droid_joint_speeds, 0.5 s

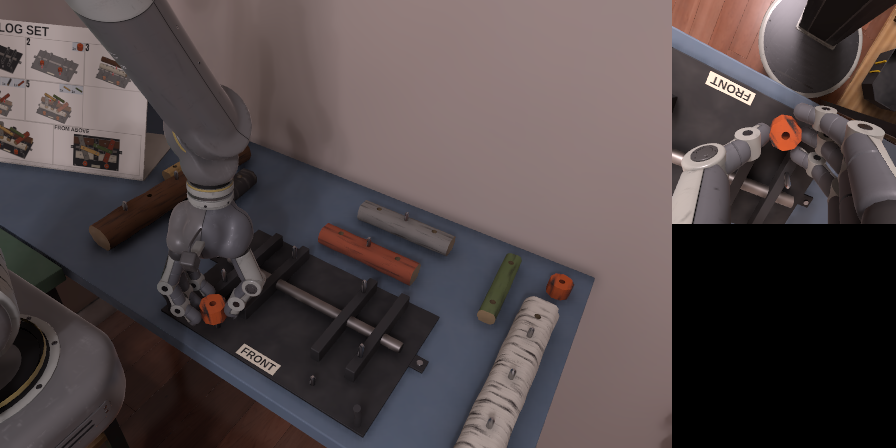R joints 23 10 17 143 -20 42 -123, 336 -43 60, -16 -2 -99, -40 92 4, 33, tips 0 -28 176, 30 20 177, 0 29 179, -30 20 177. Torso joints 725. Base. Camera -12 -451 640, 67 39 -64, 53 -85 3

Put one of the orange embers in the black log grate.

[0.00, 0.02, 0.00, 0.00, -0.01, -0.02, 0.02, 0.88, 0.000, -0.006, 0.000, 0.000, 0.002, 0.000, 0.000, 0.004, 0.000, 0.000, 0.002, 0.000, 0.000, 0.000, 0.000, 0.000]
